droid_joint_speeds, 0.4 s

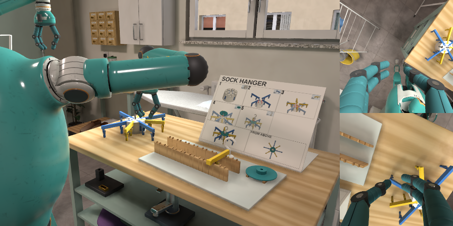R joints 54 88 -38 118 -83 90 143, 378 -339 129, 2 6 -100, 15 99 7, 21, tips 0 -19 145, 12 18 147, -12 18 147. L joints 119 47 -69 67 -71 113 -38, 490 127 387, 0 0 -100, 0 -100 0, 30, tips 0 24 146, 12 -23 147, -12 -23 147. Torso joints 483. Base. Camera -675 -609 453, 95 15 -28, 16 -99 0

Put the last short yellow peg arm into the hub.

[-0.66, 1.32, -0.19, 0.17, 0.66, -1.04, -0.66, 0.84, 0.000, 0.000, 0.000, 0.000, 0.000, 0.000, 0.000, 0.000, 0.000, 0.01, 0.00, 0.00, 0.00, 0.00, 0.00, 0.00, 0.77, 0.000, 0.000, 0.000, 0.000, 0.000, 0.000, 0.000, 0.000, 0.000, -0.001, 0.000, 0.000, 0.000]
